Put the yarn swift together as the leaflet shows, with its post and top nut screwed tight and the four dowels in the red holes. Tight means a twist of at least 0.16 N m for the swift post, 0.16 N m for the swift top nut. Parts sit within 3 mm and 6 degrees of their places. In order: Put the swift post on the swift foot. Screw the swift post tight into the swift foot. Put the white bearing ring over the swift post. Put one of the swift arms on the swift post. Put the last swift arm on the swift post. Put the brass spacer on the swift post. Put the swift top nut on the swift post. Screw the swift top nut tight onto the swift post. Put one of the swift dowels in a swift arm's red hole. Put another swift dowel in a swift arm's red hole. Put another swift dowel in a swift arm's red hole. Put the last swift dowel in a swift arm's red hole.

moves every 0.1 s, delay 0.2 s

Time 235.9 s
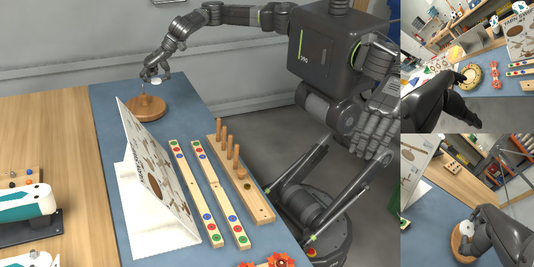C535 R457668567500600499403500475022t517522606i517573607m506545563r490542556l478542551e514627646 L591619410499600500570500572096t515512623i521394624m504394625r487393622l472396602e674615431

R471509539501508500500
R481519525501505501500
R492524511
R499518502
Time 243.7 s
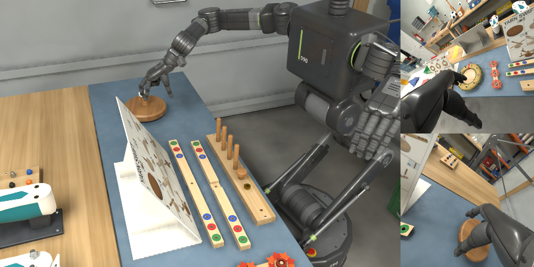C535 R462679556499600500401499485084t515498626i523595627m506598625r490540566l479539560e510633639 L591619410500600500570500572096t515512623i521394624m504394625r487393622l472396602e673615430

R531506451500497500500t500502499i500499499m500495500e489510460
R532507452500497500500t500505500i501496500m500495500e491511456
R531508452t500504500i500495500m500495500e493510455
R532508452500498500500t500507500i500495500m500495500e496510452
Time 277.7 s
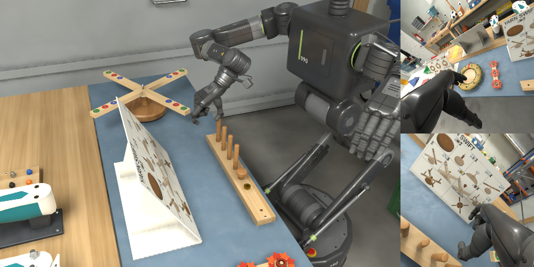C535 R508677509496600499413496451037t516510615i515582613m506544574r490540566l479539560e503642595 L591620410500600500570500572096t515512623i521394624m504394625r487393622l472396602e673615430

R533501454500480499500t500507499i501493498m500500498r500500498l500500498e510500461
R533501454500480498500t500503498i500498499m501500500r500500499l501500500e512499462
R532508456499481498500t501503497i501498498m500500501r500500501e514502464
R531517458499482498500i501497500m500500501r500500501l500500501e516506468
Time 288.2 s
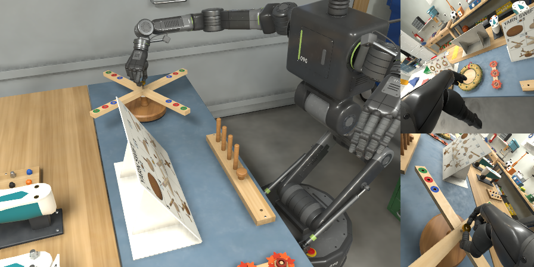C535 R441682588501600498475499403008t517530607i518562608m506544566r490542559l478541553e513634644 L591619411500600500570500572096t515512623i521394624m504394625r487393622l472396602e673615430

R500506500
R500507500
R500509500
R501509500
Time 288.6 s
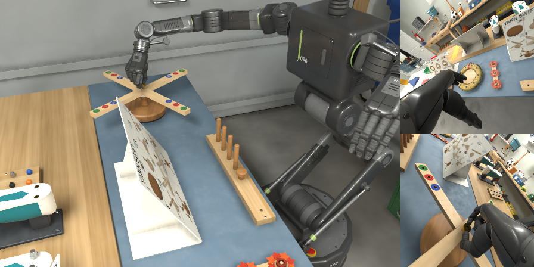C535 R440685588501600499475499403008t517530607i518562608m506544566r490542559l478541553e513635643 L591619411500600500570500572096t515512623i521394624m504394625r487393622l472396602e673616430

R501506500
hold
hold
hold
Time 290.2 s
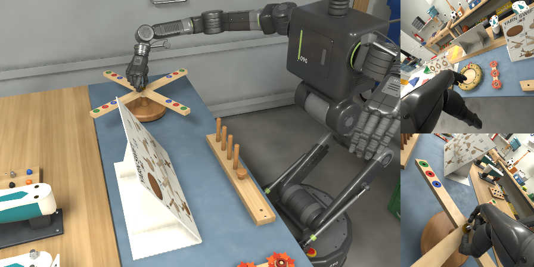C535 R441688588501600499475499403019t517523607i517570608m506544572r490541563l478541556e513636643 L591619411500600500570500572096t515512623i521394624m504394625r487393622l472396602e673616430

R500479500e499489502
R500472500r500500501l501499501
R500471500
R501478500
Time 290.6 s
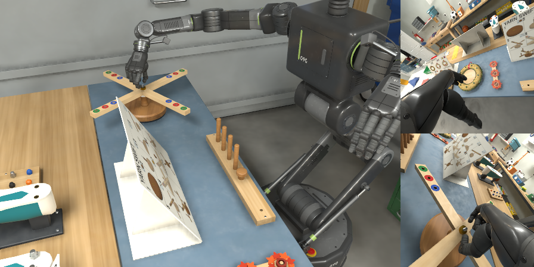C535 R440682588500600499475499403019t517523607i517570608m506544574r490540565l478541558e513634643 L591619411500600500570500572096t515512623i521394624m504394625r487393622l472396602e673615430

R500485500l500499501
hold
R500498500
hold
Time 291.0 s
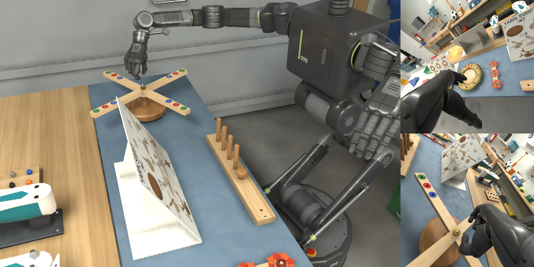C535 R441674588500600499475499403019t517523607i517570608m506544574r490540566l478539559e513631644 L591619411500600500570500572096t515512623i521394624m504394625r487393622l472396602e673615431

hold
Rt500500501i500501502m500500501
Rt501495508i500508511m499501512
Rt501483516i501521517m498514535
Rt500472515i505529513m499537546
Rt500472507i505522505m501557536
Rt498482500i505510500m502546515
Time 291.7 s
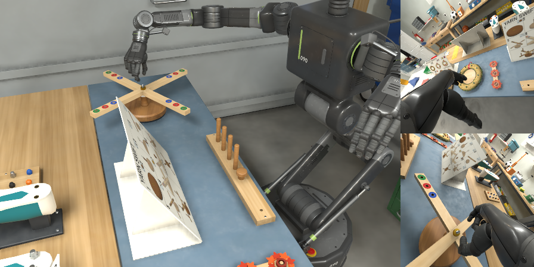C535 R440674588501600499475499403032t517516616i517581620m505545590r490540566l478539559e513631644 L591619411500600500570500572096t515512623i521394624m504394625r487393622l472396602e673615431

Ri503504499m502527502
hold
hold
hold
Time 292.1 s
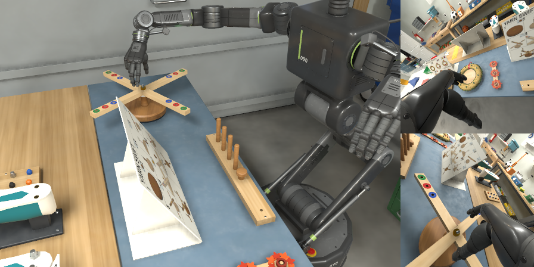C535 R440674588501600499475499403096t516489623i523604625m506602626r490540566l478539559e513631644 L591619411500600500570500572096t515512623i521394624m504394625r487393622l472396602e673615431

R502485499i500501500
R505472495t500502501i500499501m500498500
R514466483
R525470471t500504501i500496501
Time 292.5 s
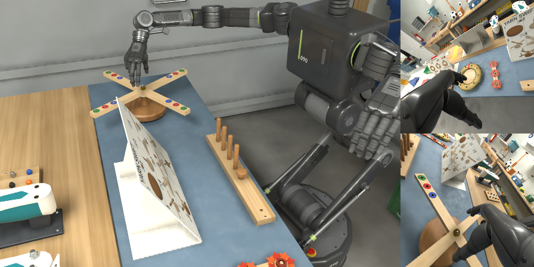C535 R441672587501600499475499403096t515488623i523605624m507606626r490540566l478539559e513630644 L591619411500600500570500572096t515512623i521394624m504394625r487393622l472396602e673615431

R534480462m500499500l501500500
R537492458500499500500t500507502i500497501m500496500r500500498l501500499e502497504
R539499455t500503501i501501499r500500501l501500500e499499499
R539499455t500503500m500496500r500500501e497501495
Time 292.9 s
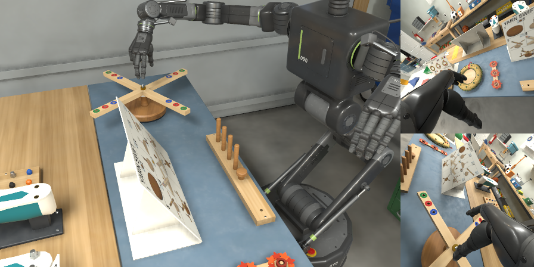C535 R450661577500600499475499403095t515491624i523599626m507604626r490540566l478539559e514627646 L591619411500600500570500572096t515512623i521394624m504394625r487393622l472396602e673615431

R539499454m500496500r500500501l500500501e495500492
R539500455t499501499i500500498m500496500e492501487
R538499456t499503499i500499498m500496499
R539499455t500503501i500505499m500499500r500500499
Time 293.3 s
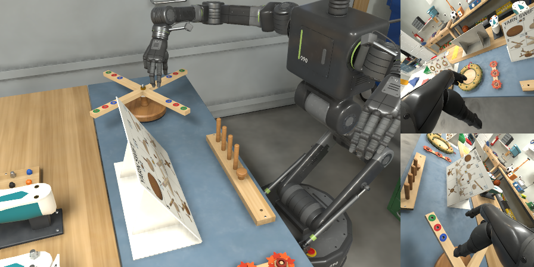C535 R466660558500600500476500403086t516496625i524596627m507599626r490540566l479539559e513627644 L591619410500600500570500572096t515512623i521394624m504394625r487393622l472396602e673615430

R539499455t500502500i500503499m500499500r500500499
R538500456t500504500i500496499m500495500r501500500
R539500456500499500500t500502499i500490499m500495500r500500501
R539500456t500503500i500491500m500495500e487500463
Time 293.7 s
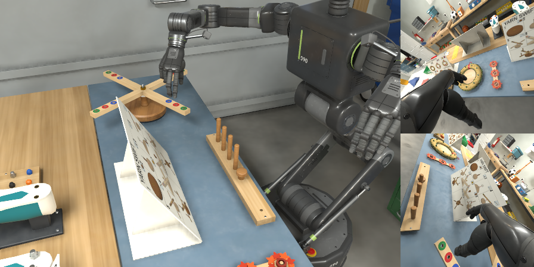C535 R482660539500600500476500403084t515499625i524599626m506596625r490540566l479539560e508628636 L591619410500600500570500572096t515512623i521394624m504394625r487393622l472396602e673615430

R539499455t500504500m500495500e488498460
R539499455t500503500i500499500m500499500r500500499
R539499456t500507500i500498500m500498500r500500498l500500499
R538499457t500503500i500496500m500495500r500500499l501500500
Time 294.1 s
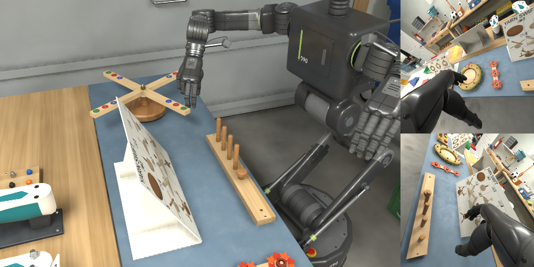C535 R498661520500600500476500403070t515503625i524588626m506589625r490540567l479539560e503629621 L591619410500600500570500572096t515512623i521394624m504394625r487393622l472396602e673615430

R538499457t500504500i500495500
R538500457t500504500i500496500m500495500r500500501
R538505457t500504500i500496500m500495500e505500448
R537511458t500504500i500495500m500495500e508502450
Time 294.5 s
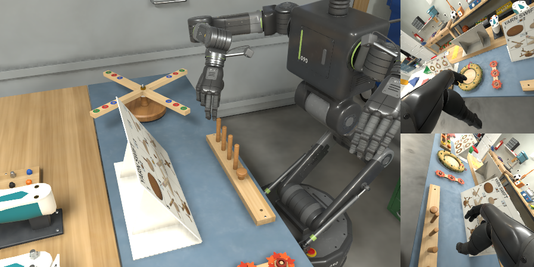C535 R514661502500600500476500403061t515508624i524584626m506584625r490540565l479539559e500629600 L591620410500600500570500572096t515512623i521394624m504394625r487393622l472396602e673615431

R533524463500499500500t500504500m500496500
R527536470t500504500i500497500
R519547480m500498500
R511551489t500507499i500496499m500496499r500500498l500500498
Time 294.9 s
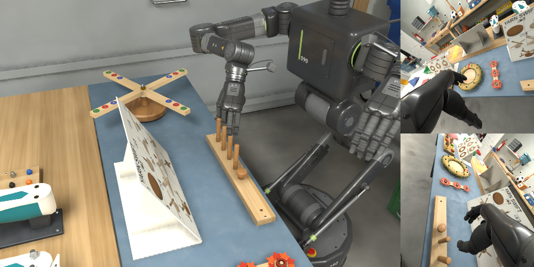C535 R529666484500600500477500403051t515513624i524579626m506579625r490540566l479539560e503631580 L591620410500600500570500572096t515512623i521394624m504394625r487393622l472396602e673615430

R505545496t500501500i500499500m500499500r499500500l499500500
R502535500i500501500m500501500r500500501
R500518501r500500501l500500501e502508502
R499506502
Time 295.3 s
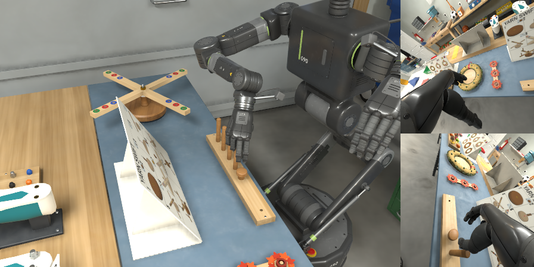C535 R535686477500600501477501403042t515519624i524576625m506575625r490540565l479539559e508643574 L591620410500600500570500572096t515512623i521394624m504394625r487393622l472396602e673615430

hold
R500499501
hold
R500503501
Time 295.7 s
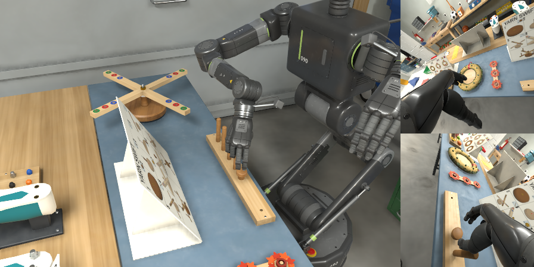C535 R535691478500600500477500403046t515517624i524578625m506577625r490540566l478539560e508645575 L591620410500600500570500572096t515512623i521394624m504394625r487393622l472396602e673615430

R500512502
R500519502
R499520502
R500518502
R500516502
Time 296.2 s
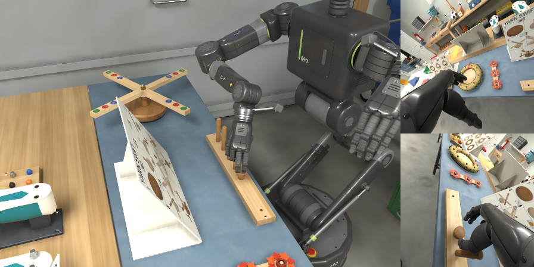C535 R535695478500600500477500403046t515517624i524578625m506577625r490540566l478539560e509647575 L591620410500600500570500572096t515512623i521394624m504394625r487393622l472396602e673615430

R500511501
hold
R500500501
hold
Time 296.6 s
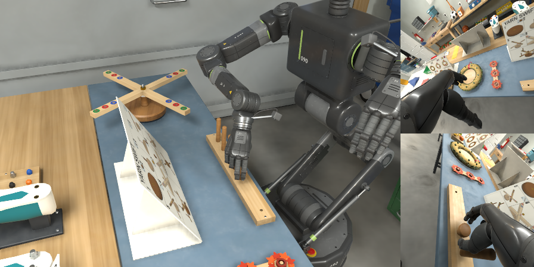C535 R534702478500600500477500403046t515517624i524578625m506577625r490540566l478539560e511651576 L591620410500600500570500572096t515512623i521394624m504394625r487393622l472396602e673615430

Rt500505500i500495500m500495500
hold
Rt500505500i500495500m500495500
Rt500505500i500495500m500495500
Rt500504500i500495500m500495500
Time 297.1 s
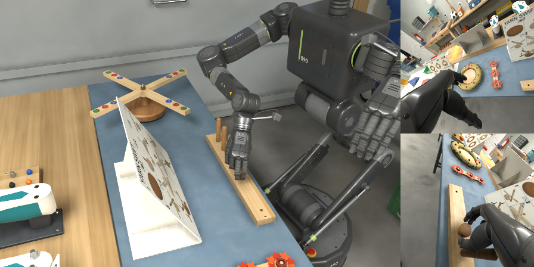C535 R534702478500600500477500403039t515520625i524574625m506574625r490540566l478539560e511651576 L591620410500600500570500572096t515512623i521394624m504394625r487393622l472396602e673615430

Rt500504500i500495500m500495500
Rt500499500i500498500m500501500
Rt500507498i500498499m500498499r500500499l500500499
Rt501514497i499495499m500495498r500500497l501500497
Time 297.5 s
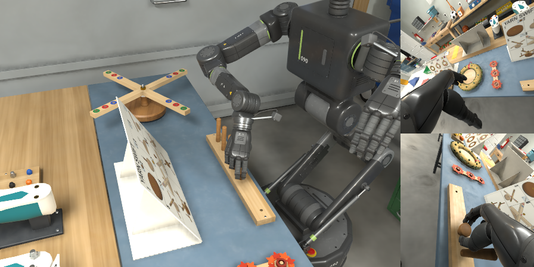C535 R534702478500600500477500403031t515523625i524569626m506569625r490540566l478539560e511651576 L591620410500600500570500572096t515512623i521394624m504394625r487393622l472396602e673615430

Rt502519495i499493498m500492497
Rt501517496i499492498r500500497l501501497
Ri499491498m499491497r500500497l501501497
Rr500500497
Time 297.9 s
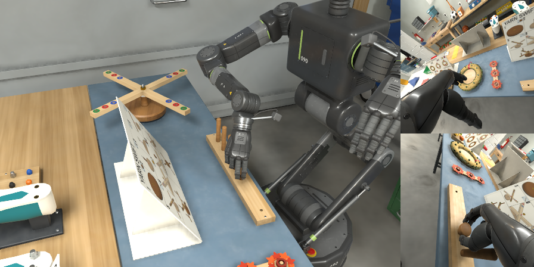C535 R534702478500600500477500403029t515525624i524569625m506569625r490540564l479539557e511651576 L591620410500600500570500572096t515512623i521394624m504394625r487393622l472396602e673615430

Rr500500497l500500498
hold
R500498501r500501497l500500498
R500491501
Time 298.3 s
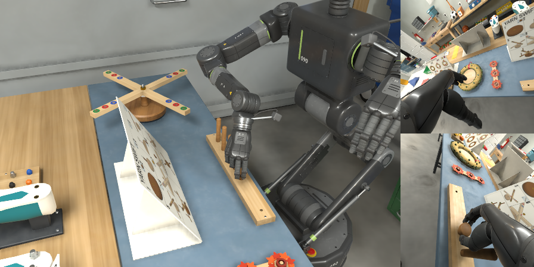C535 R534702478500600500477500403028t515525624i524568625m506568625r490540560l479540554e511651576 L591620410500600500570500572096t515512623i521394624m504394625r487393622l472396602e673615430

R500482501
R500470501r500501499l500501499e494483497
R500460501e492477496
R499450501e492473496
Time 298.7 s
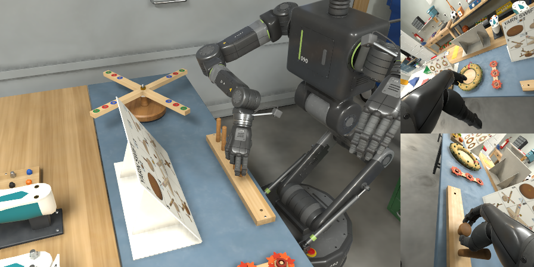C535 R534698478500600500477500403028t515525624i524568625m505568625r490541557l479540552e510650576 L591620410500600500570500572096t515512623i521394624m504394625r487393622l472396602e673615430

R497446504r499501499l500501499e492471498
R492445510e490470505
R486449518500499500500e489472514
R478458527500498500500
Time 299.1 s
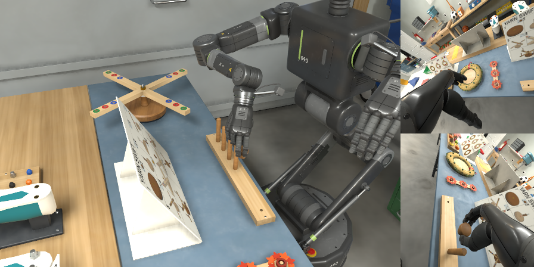C535 R534677479500600500477500403028t515525624i524568625m505568625r490542556l478542551e507639575 L591620410500600500570500572096t515512623i521394624m504394625r487393622l472396602e673615430

R471467534500497500500
R466479540500497499500
R464487542500497500500
R463494544500497500500
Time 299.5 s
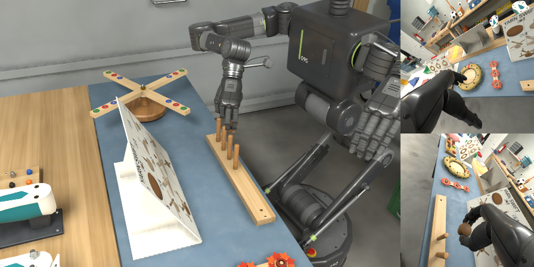C535 R524661490500600499480499402028t515525624i524568625m505568625r490542556l478542551e502630585 L591620410500600500570500572096t515512623i521394624m504394625r487393622l472396602e673615430

R463497544500497500500
R463497544500497500500e502497548
R463497544501496500500e505496545
R463497544e507496541
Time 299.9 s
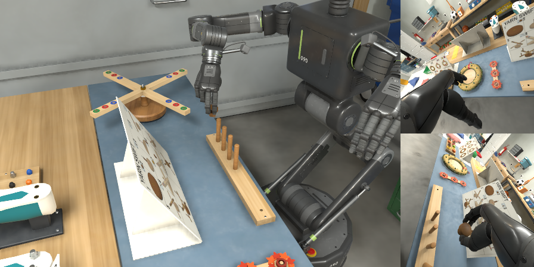C535 R509659508500600499484499401028t515525624i524568625m505568625r490542556l478542551e501629606 L591620410500600500570500572096t515512623i521394624m504394625r487393622l472396602e673615431

R463498544500497500500
R463498544500497500500
R463497544500496500500
R463497544500497500500
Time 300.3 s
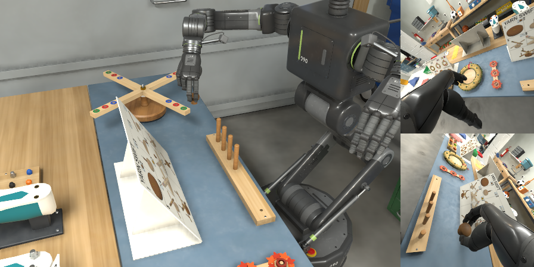C535 R493658526500600499489499401028t515525624i524568625m505568625r490542556l478542551e503628624 L591620410500600500570500572096t515512623i521394624m504394625r487393622l472396602e673615430

R463498544500497500500
R464497543500497500500
R463497543501496500500e507495515
R463498544501496500500e506494512
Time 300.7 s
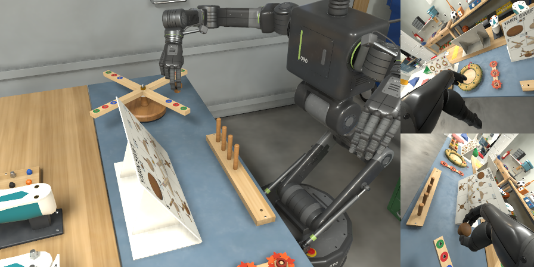C535 R478657544500600499494499400028t515525624i524568625m505568625r490542556l478542551e508628636 L591619410500600500570500572096t515512623i521394624m504394625r487393622l472396602e673615430

R464498543500497500500
R464498544500497500500
R463497543501497500500
R463497542501497500500
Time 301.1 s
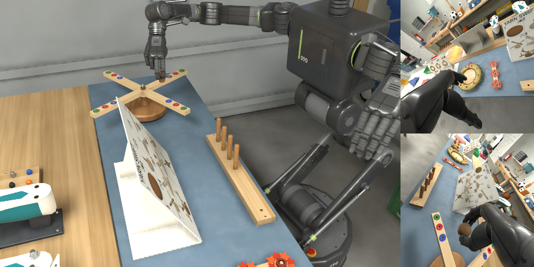C535 R463656562500600499499499400028t515525624i524568625m505568625r490542556l478542551e511626641 L591619410500600500570500572096t515512623i521394624m504394625r487393622l472396602e674615431

R464499542500497500500i498491498m501492498r500501499
R467507540500497501500
R471515535501497501500
R481522522
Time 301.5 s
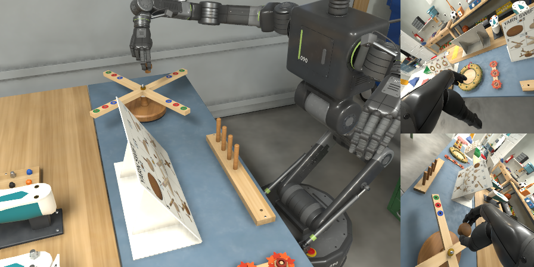C535 R448656580501600499503499400028t515525624i523568625m506568625r490543556l478542551e510626639 L591619410500600500570500572096t515512623i521394624m504394625r487393622l472396602e674615431

R493524508
R499516502e501503502
hold
R501499500
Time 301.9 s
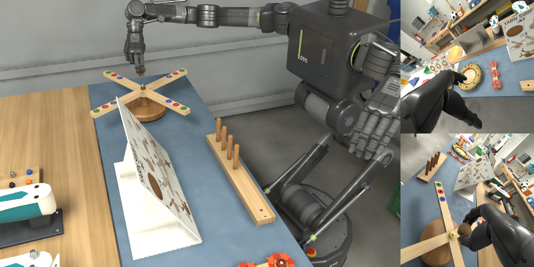C535 R441665588500600500505500400028t515525624i523568625m507568625r490543556l478542551e508627635 L591619410500600500570500572096t515512623i521394624m504394625r487393622l472396602e674615431

hold
hold
R500506501499500500500
R501512501
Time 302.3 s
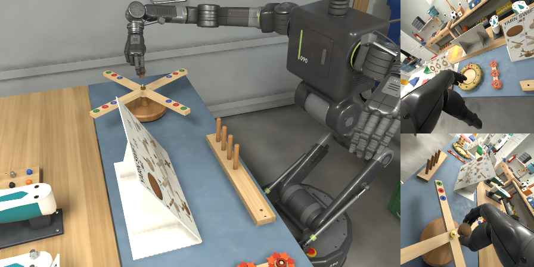C535 R441666588500600500505500400028t515525624i523568625m507568625r490543556l478542551e508627636 L591619410500600500570500572096t515512623i521394624m504394625r487393622l472396602e673615430

R501515501499500500500
R501513500
R501511500499500500500
R501508500
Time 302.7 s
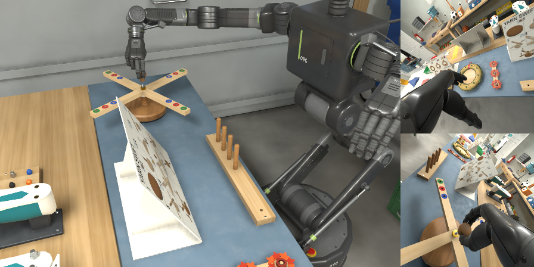C535 R441670588500600499505499400028t515525624i523568625m507568625r490543556l478542551e509629637 L591619411500600500570500572096t515512623i521394624m504394625r487393622l472396602e673615430

hold
hold
hold
R500501500
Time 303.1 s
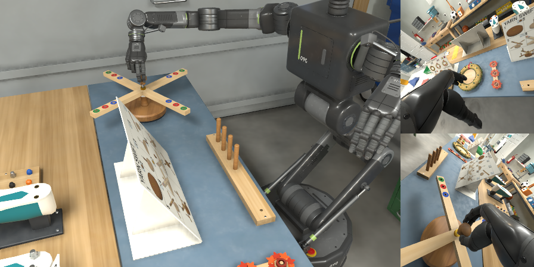C535 R442673588500600498505498400028t515525624i523568625m507568625r490543556l478542551e509631637 L591619411500600500570500572096t515512623i521394624m504394625r487393622l472396602e673615430

R500502500500500501500
R500503500
R501503501
R501504500
R500505500
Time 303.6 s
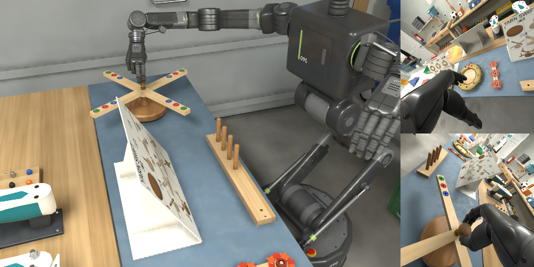C535 R441675588499600498505498400028t515525624i523568625m507568625r490543556l478542551e509631637 L591619410500600500570500572096t515512623i521394624m504394625r487393622l472396602e673615430

R500503500
hold
hold
R501501500501514499500
R501501500502528499500t501515497i499492498m500493498
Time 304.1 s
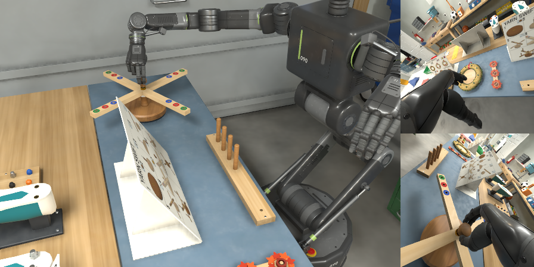C535 R442676588499600498505498400028t515525624i523568625m507568625r490543556l478542551e509632637 L591619411500600500570500572096t515512623i521394624m504394625r487393622l472396602e673615430

R501501500502539499500t501514497m500494498
R501501500501543500500i500493498e520491532
R501501500500545500500t502513497
R501500500499543500500t503513497i499494498
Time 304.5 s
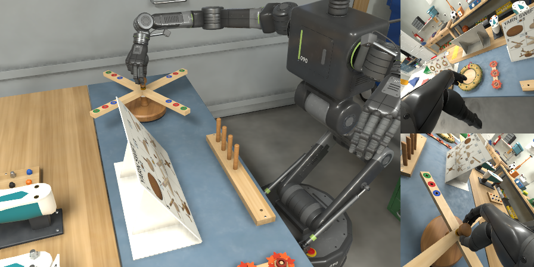C535 R442676588500600500472500404028t514525624i523567625m507568625r490543556l478542551e514632645 L591619410500600500570500572096t515512623i521394624m504394625r487393622l472396602e673615430

R501500499499542500500t504513497
R502500499500542500500
R502500499500544500500
R501501498500546500500
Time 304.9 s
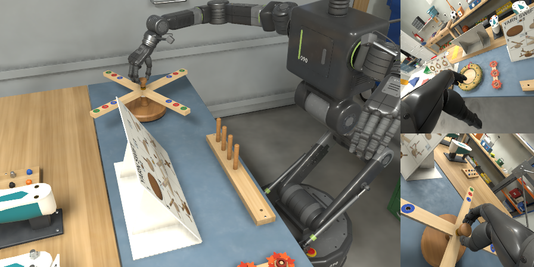C535 R442676588500600500422500437028t513525624i524568625m507569625r490543556l478542551e519628653 L591619411500600500570500572096t515512623i521394624m504394625r487393622l472396602e673615431

R501501498500551500500t505511498
R501500498501555500500
R501500497501558500500
R500501497500558500500
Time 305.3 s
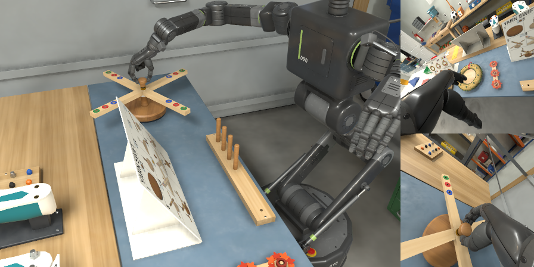C535 R442676588500600500400500498028t514525624i524568625m507569625r490543556l478542551e517630650 L591619411500600500570500572096t515512623i521394624m504394625r487393622l472396602e673615431

R500501497500559500500e477508448
R500500497501557499500
R500500497501548499500
R501501497501533500500t502508498i499495499m500495499e490492469
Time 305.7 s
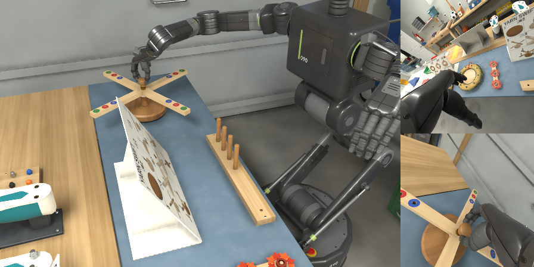C535 R442676588500600499431500572029t515525624i524569625m507569625r490543556l478542551e508634632 L591619411500600500570500572096t515512623i521394624m504394625r487393622l472396602e673615431

R501500498500505500500t501502500i500498500m500498500
R501500499500478500500t500499500i499500500m500500499e504491521
R501500499499458500500t500498500i500501500m500501500
R501500499499447500500t499497500m500501500
